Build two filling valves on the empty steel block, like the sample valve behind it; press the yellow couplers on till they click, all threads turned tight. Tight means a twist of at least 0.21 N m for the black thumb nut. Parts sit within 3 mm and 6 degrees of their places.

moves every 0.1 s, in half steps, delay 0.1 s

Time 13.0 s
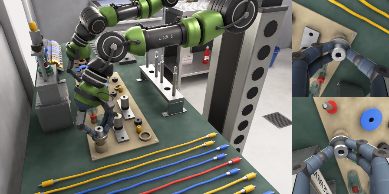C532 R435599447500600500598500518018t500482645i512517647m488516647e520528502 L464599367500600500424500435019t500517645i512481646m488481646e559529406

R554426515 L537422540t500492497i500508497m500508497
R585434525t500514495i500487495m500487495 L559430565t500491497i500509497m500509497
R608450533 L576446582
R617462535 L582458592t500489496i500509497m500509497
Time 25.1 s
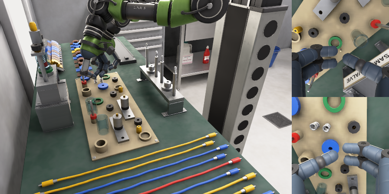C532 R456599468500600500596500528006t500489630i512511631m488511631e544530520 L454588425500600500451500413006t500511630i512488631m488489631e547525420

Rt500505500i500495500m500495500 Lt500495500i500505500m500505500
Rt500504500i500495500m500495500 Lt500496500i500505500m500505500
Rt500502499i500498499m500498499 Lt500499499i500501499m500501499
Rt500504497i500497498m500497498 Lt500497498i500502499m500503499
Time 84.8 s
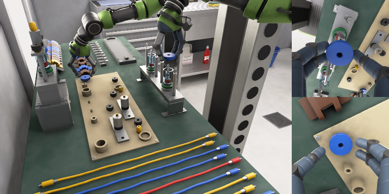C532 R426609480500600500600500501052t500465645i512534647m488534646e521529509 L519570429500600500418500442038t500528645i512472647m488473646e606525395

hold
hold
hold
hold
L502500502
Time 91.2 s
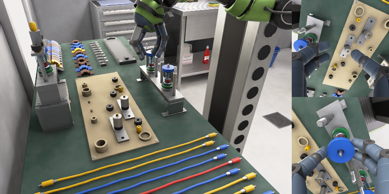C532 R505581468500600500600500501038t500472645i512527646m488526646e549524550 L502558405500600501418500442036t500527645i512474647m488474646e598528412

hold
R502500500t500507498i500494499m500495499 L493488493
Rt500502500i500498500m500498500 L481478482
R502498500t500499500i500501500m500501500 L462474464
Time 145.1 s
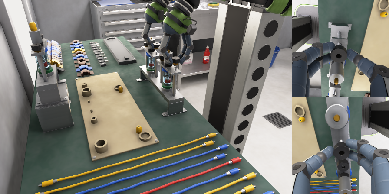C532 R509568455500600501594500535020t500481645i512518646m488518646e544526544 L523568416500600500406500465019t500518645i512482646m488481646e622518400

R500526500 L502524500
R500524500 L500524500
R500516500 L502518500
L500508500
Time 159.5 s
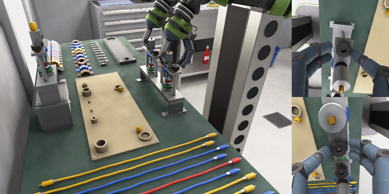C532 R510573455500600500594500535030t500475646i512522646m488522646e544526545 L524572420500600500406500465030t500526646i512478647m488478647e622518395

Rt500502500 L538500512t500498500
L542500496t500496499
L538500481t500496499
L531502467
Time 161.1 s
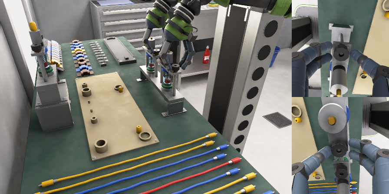C532 R510573455500600500594500535028t500477645i512522646m488522646e544526545 L524573417500600500406500465030t500526646i512478647m488478647e624518399

hold
R500500508 L500498508t500499500
R500500520 L500498520
R506500532 L506498532t500499500
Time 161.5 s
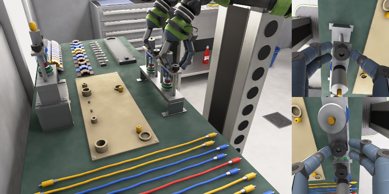C532 R510573456500600500594500535028t500477646i512522646m488522646e544525546 L524573417500600500406500465029t500524645i512478647m488478647e623518398

R515500536t500503499 L516500534t500498500
R524500531 L527500530
R534500523 L535500519
R539500508t500505498 L540500506t500496499
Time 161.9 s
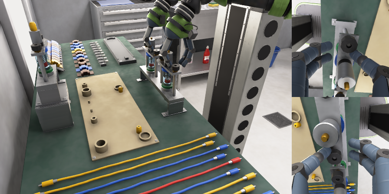C532 R511573461500600500594500535030t500475646i512522646m488522646e545524551 L526573422500600500406500465030t500525646i512478647m488478647e621518392

R542498494 L541500490
R535498478t500504499 L535500476
R527498469 L527500465t500497499
R521500467t500497501i500502500m500503500 L514502458
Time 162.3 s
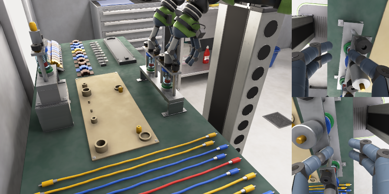C532 R518573462500600501594500535025t500480644i512522646m488522646e540523553 L532572423500600500406500466025t500521645i512478647m488478647e624514386

R518500479t500495501 L498502457t500502501
R508500479t500494501i500502500 L483502464t500504501
R492500468 L472500474t500504501
R471500462 L464500487t500506501
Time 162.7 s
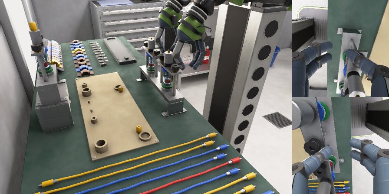C532 R521573457499600501594500535030t500477645i512524647m488524646e538525549 L533573416500600500406500465023t500519644i512478647m488478647e631512394

R451500468 L462498499
R443500491 L463498511t500505501
R446504518 L467498524
R459506531 L475502526t500505501i500497500m500497500
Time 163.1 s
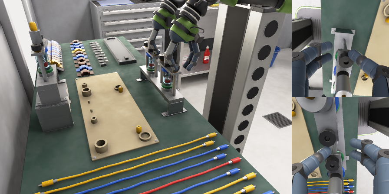C532 R513573451500600501594500535033t500475645i512524647m488524647e543527542 L526573414500600500406500465029t500525645i512478647m488478647e626517400

R479504524 L483506515
R493502513 L489506502t500501500
Lt500498499
hold
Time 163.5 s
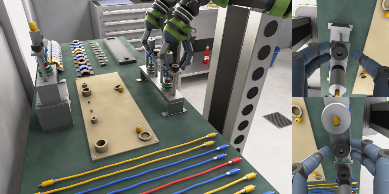C532 R509574455500600500594500535033t500475645i512524647m488524647e544526545 L523573417500600500406500465035t500528646i512476647m488476647e623518400

hold
hold
hold
R500500500500466500500 L502500500500462498500
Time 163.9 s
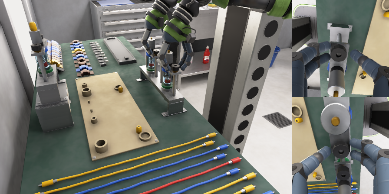C532 R509574455500600500594500535033t500475645i512524647m488524647e544526545 L523574416500600500406500465033t500526645i512475647m488476647e623518400

R500500500500432500500 L502500500500422498500
R500500500500408500500 L500500500500394500500
R500498500498410500500t500504500i500496500m500496500 L498498500498394502500t500497500i500504500m500504500
R498498498498436500500i500495500m500495500 L498498500498426500500t500496500i500505500m500505500
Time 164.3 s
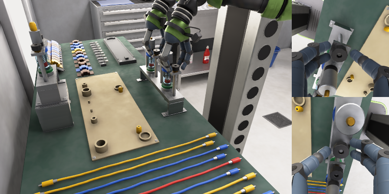C532 R509574455500600501573499569032t500475645i512524647m488524647e549524548 L523574416500600501431501428033t500526645i512475647m488476647e614522398

Rt500504500 L500498500498464500500t500496500i500505500m500505500
Rt500504500i500495500m500495500 Lt500496500i500505500m500505500
Rt500504500i500495500m500495500 L502500500t500496500i500505500m500505500
Rt500504500i500500499m500499500 L502500500500500500500t500496501i500505500m500500499
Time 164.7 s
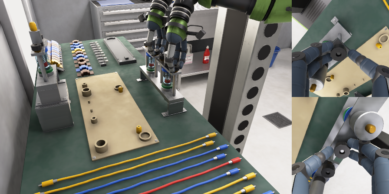C532 R509574455500600500557500582023t500480645i512520647m488519647e551524549 L523574416500600500450500413023t500521645i512481647m488480647e611523398

Rt500505498i500495498m500496498 L500500500t500496501i500500499m500499500
R500500500t500518492i500485494m500486494 Lt500489495i500510496m500511496
Rt500529484i500475490m500476489 Lt500477488i500519492m500521492
Rt500531482i500473488m500473488 Lt500477488i500521492m500522492
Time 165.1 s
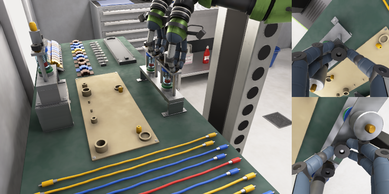C532 R509574455500600500557500582019t500482645i512519646m488518646e551524549 L523574416500600500450500413020t500518646i512481647m488481647e611523398

R502498502500506500500 L500498500500504500500
R502498502500540500500 L500498500500530500500
R502498502500578500500 L500498502500558500500
R502498502500612500500m500475489 L500498502500582500500t500477488i500521491m500522491
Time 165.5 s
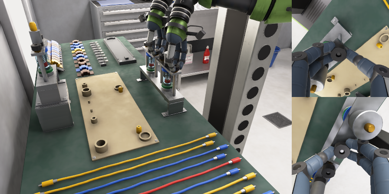C532 R509574455500600501562499578017t500483644i512518646m488517646e551524549 L523574416500600501446501416017t500517644i512483646m488482646e612523398

R502498502500630502500 L502498502500594502500t500474486i500524490m500525490
R502498502500640502500 L502498502500600502500t500472485i500525489m500526489
R502498502500642502500 L502498500500602502500t500470482i500527487m500528487
R502498498499614504500i500477489m500473487 L502498500500580502500
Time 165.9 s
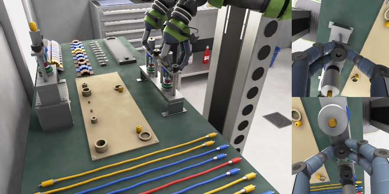C532 R509574456501600500600499506016t500484644i512514645m488518646e543528539 L523574417501600500407501463016t500517644i512484646m488483646e623518401

R501496496502566502500i500480491m500472487 L500498500502546502500
L500498500502518502500
R501496494502508500500
hold
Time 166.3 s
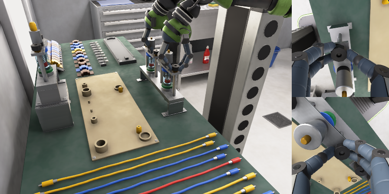C532 R509574456500600500595500468015t500484643i512513645m488518646e541529534 L523574417501600500401501490016t500517644i512483646m488483646e625517405

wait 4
L500496498
hold
hold
Rt500528485i500482491m500473487 Lt500471484i500525488m500526488
Rt500514494i500491496m500486495 Lt500485494i500513496m500513496
Rt500499500i500500501m500500501 Lt500501500i500500501m500500501
Rt500498500i500502500m500501500 Lt500502500i500499500m500499500
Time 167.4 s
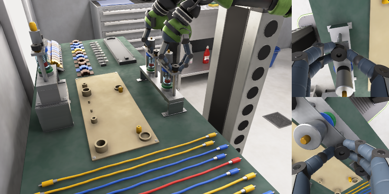C532 R509574456500600501595500468015t500483644i512513645m488518646e541529533 L523574417501600500401501490017t500517644i512483646m488483646e625517405

R499498494t500498500i500503500m500503500 Lt500502499i500498499m500498499
Rt500498499i500503499m500504499 Lt500503500i500497499m500497499
R498500498t500496500i500507500m500505500 L500500498t500505500i500495499m500495499
Rt500494501i500508500 Lt500505501i500495500m500495500
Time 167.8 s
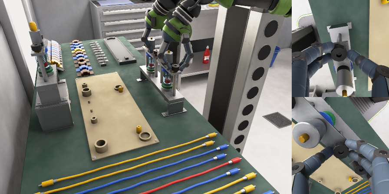C532 R509574455500600501594500467023t500480644i512517646m488521647e541529533 L523573416500600500400500490023t500520644i512480646m488479647e626517405

Rt500496501i500508500 Lm500497500
R500500502500486500500t500498501i500504501 L502500500500478500500
R502500502500462500500i500501501 L502500500500444500500
R502500502500440500500 L502500500498414500500
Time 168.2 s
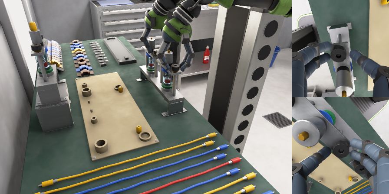C532 R509574455500600501596500471033t500475645i512526646m488524647e541529534 L523573416500600501401500483032t500525645i512476646m488475646e625517403

R502498500498424500500i500499500 L500498500498390500500
R500500500498416500500 L500498500498376500500t500498500i500502500m500502500
R500498500498434500500 L498498502500402502500t500496500i500504500m500504500
R498500500500464502500 L498498502498444502500m500504500
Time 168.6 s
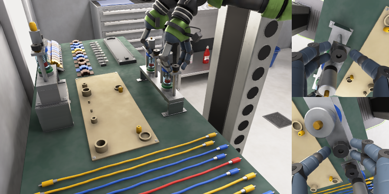C532 R509574455500600501599500517033t500475645i512525647m488524647e544527542 L523573416500600501433501426031t500524645i512476646m488476646e614522398

R500498500 Lt500496500i500504500m500504500
R502500500500498500500 Lt500496500i500504500m500504500
Lt500496500i500504500m500500501
Lt500496500i500499500m500499500
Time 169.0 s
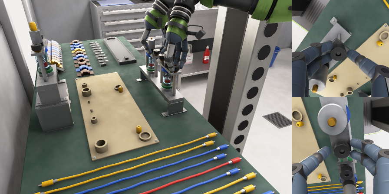C532 R509574455500600500596500526033t500475645i512525647m488524647e544526543 L523573416500600500445500417023t500520645i512480646m488479647e612523398

Lt500496501
Lt500491497i500508498m500510497
Lt500479489i500519493m500521492
L502500500500502500500t500470481i500528488m500530487
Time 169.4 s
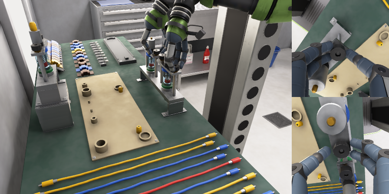C532 R509574455500600500596500526033t500475645i512525647m488524647e544526543 L523573416500600500444500417020t500516646i512480646m488479647e612523398

R502498502500518500500 L502500502500528500500t500470481
R502498502500540500500 L502498502500560500500i500526488
R502500500500558500500 L502498502500584500500
R500500500500564502500 L502498502500594500500
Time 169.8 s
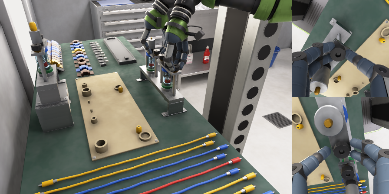C532 R509574455500600500599500512033t500475645i512525647m488524647e543527540 L523574416501600500428500430016t500515644i512482646m488481646e617521398

R502500500500566500500 L502498502500598500500
R502498502500564500500 L502498502502596502500
R502498502500546500500 L501498506502572502500i500520491m500528487
R501498504502524500500 L501498504499540504500
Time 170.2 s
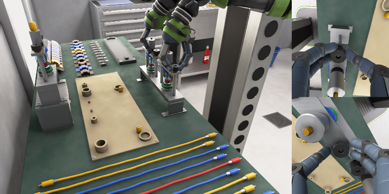C532 R509574455500600500597500477033t500475645i512525647m488524647e542529535 L523574416501600500404502474015t500516644i512486645m488481646e623518402

hold
Lt500470483i500523490m500526488
R500500498500500500500
Lt500474486i500520491m500522490
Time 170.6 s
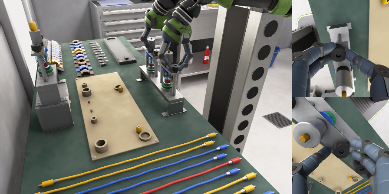C532 R509574455500600501594500466033t500475645i512525647m488524647e541529533 L523574416500600500401500490015t500515644i512484645m488483646e626517405

Lt500488495i500509497m500510497
Lt500501500i500499500m500499500
Lt500502500i500498500m500498500
Lt500503500i500497500m500497500
Lt500503500i500496500m500497500
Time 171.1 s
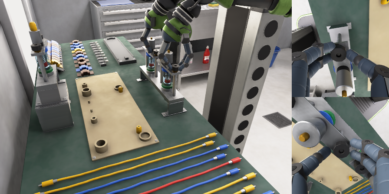C532 R509574455500600500594500466033t500475645i512525647m488524647e541529533 L523573416500600500400500490019t500518644i512483646m488481647e626517405

Lt500505501i500495501m500496500
Lt500505501i500495501m500496500
Lt500504501
Lt500503501m500499500
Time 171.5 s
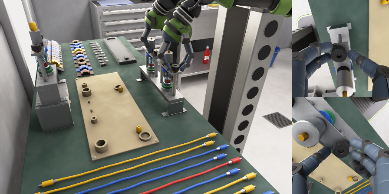C532 R509574455500600500594500466033t500475645i512525647m488524647e541529533 L523573416500600500400500491028t500523645i512478646m488476647e626517405

R502500502500498500500 L502498500500498500500
R502500500500472500500 L502500500500474498500
R500500500500440500500 L502500500500440498500
R500500500500414500500 L500500502500414500500
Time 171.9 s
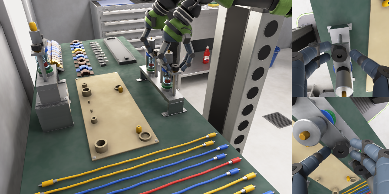C532 R509574455500600501597500475033t500475645i512525647m488524647e541529534 L523574416501600500402501482032t500525646i512476646m488475647e626517404

R500500502500406500500 L498498500500406502500t500497500i500502500m500503500
R500498500498430500500 L498498500498428502500t500495500i500505500m500505500
R500498500498462502500 Lt500495500m500505500
Lt500495500i500505500m500505500
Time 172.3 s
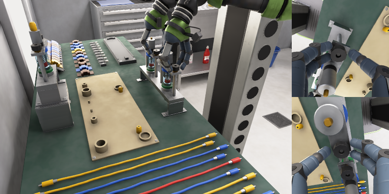C532 R509574455500600501597500524033t500475645i512525647m488524647e543527542 L523573416500600500422500437026t500522646i512479647m488478647e619520398

L500500500500498500500t500495500i500505500m500501500
L500500500t500495500i500505500m500500499
Lt500497499i500502499m500503499
Lt500485493i500512495m500515495
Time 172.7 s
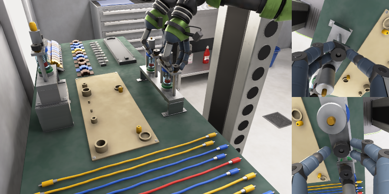C532 R509574455499600500596501527033t500475645i512525647m488524647e544526543 L523573416500600500424500435020t500518646i512482647m488479647e617521398

R500500502500502500500 L500500500500502500500t500476487i500520491m500522492
R500500502500518500500 L500498502500518500500
R500500502500540500500 L500498502500540500500t500476488i500520492m500522492
R502500500500558500500 L500498502500558500500t500474486i500523490m500525490
R502498500500564500500 L502498502500564500500t500471483i500526488m500526488
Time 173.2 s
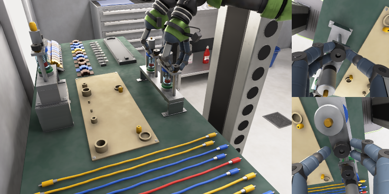C532 R509574455500600500599500517033t500475645i512525647m488524647e543527542 L523574416501600500418500443017t500516644i512483646m488481646e619520398

R502498502500566500500 L501498504502568500500t500469482m500528488
R499500504500564500500 L501498506502566502500i500519491m500529487
R499500504500548500500 L501498506502550502500
L501498506500528502500
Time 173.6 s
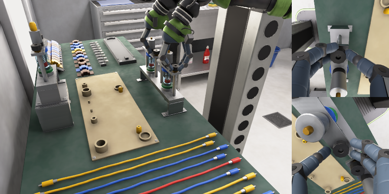C532 R509574455500600500596500473033t500475645i512525647m488524647e541529534 L523574416501600500402501483014t500516644i512488645m488481646e625517405

hold
hold
hold
hold
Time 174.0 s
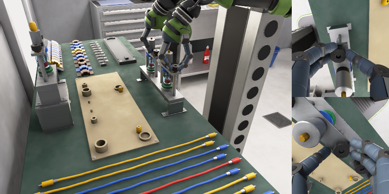C532 R509574455500600500594500466033t500475645i512525647m488524647e541529533 L523574416500600500401500490015t500515644i512486645m488481646e626517405

R502498502500492500500
R502500500500450500500
R502500500500404500500
R502500500500370500500
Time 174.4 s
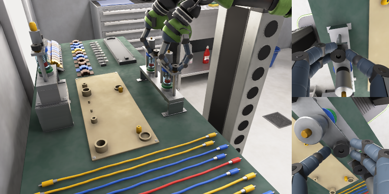C532 R509574455500600500599500483033t500475645i512525647m488524647e541529535 L523574416500600500400500490015t500515644i512486645m488481646e626517405

R502498502500368500500t500503500i500496500m500496500
R500498502498406502500t500504500i500495500m500495500
Ri500495500m500495500
R500498500498486502500t500504500i500495500m500495500
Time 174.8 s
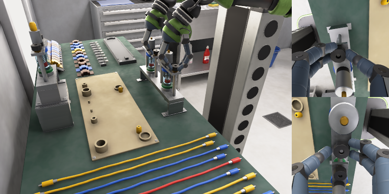C532 R509574455500600501587500550027t500477645i512521647m488521647e546525546 L523574416500600500400500490015t500515644i512486645m488481646e626517405

Rt500504500i500495500m500495500
Rt500504501i500498500m500499500
Rt500504501i500501500
Rt500500499i500498499m500498499
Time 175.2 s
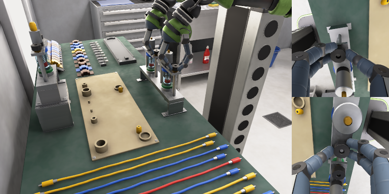C532 R509574455500600500585500552021t500481646i512519647m488519647e546525547 L523574416500600500400500490015t500515644i512486645m488481646e626517405

Rt500512495i500487496m500487496
Rt500524487i500477491m500477491
R502500500500506500500t500532481i500471486m500471486
R502498500500532500500i500473487m500473487
R502498502500564500500m500473487
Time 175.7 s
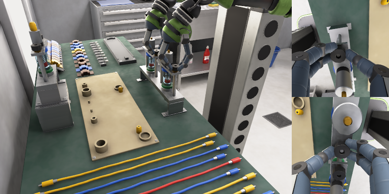C532 R509574455500600501587500550015t500484644i512517646m488516646e546525547 L523574416500600500400500490015t500515644i512486645m488481646e626517405

R502498502498586500500
R502498500500596500500t500530483i500474488
R502498500500598502500
R502498500500594502500
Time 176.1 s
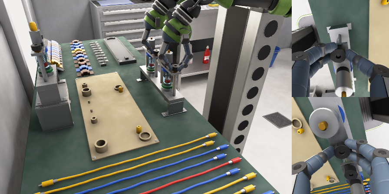C532 R509574455501600501600499503015t500484644i512516646m488517646e543527541 L523574416500600500400500490015t500515644i512486645m488481646e626517405

R502498498500568502500
hold
Ri500478489m500470485
hold
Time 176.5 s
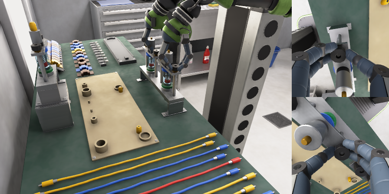C532 R509574456500600501595500468015t500484644i512512645m488518647e541529534 L523574416500600500400500490015t500516644i512486645m488481646e626517405

hold
R500496492t500516493i500490496m500484494 L502496502t500483492i500510496m500515494
Rt500499500i500500501m500499500 Lt500501500i500501500m500501500
R500494492t500499500i500501500m500501500 L502494502t500501500i500499500m500499500
R500492492t500498500i500502500m500502500 L502492502t500502500i500497500m500497500
